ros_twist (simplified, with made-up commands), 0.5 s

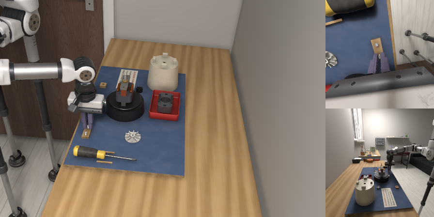R 592 -143 34, 0 0 -100, -94 -33 0, 8. Base. Camera 1122 -900 827, -26 75 -61, 92 38 8

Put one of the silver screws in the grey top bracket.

twist: {linear: {x: 0.046, y: 0.077, z: 0.169}, angular: {x: 0.00, y: 0.00, z: 0.00}}
gripper: {position: 0.000}
cmd_vel: {linear: {x: 0.000, y: 0.000}, angular: {z: 0.000}}
